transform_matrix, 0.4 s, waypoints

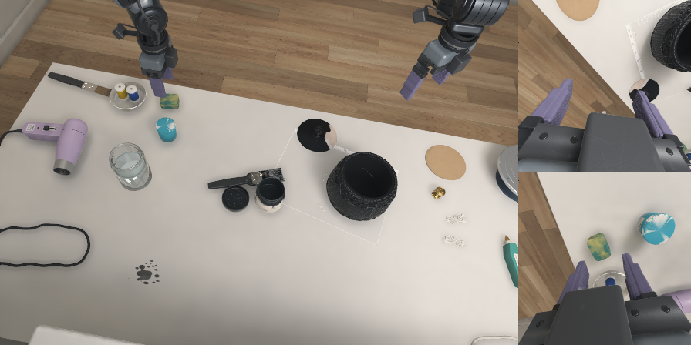R 10 -517 95, 0 0 -100, 76 -65 0, 53. L 391 -21 220, 0 0 -100, 0 -100 0, 94. Base. Camera 659 -675 799, -38 30 -88, 51 86 8
right matrix: 0.647 0.763 0.003 0.010 0.763 -0.647 -0.002 -0.517 0.001 0.003 -1.000 0.095; gripper: 0.053
left matrix: 1.000 0.000 0.002 0.391 0.000 -1.000 -0.001 -0.021 0.002 0.001 -1.000 0.220; gripper: 0.094
base: 0.000 0.000 0.000

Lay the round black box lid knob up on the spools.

right matrix: 0.647 0.763 0.003 0.106 0.763 -0.647 0.001 -0.408 0.003 0.002 -1.000 0.094
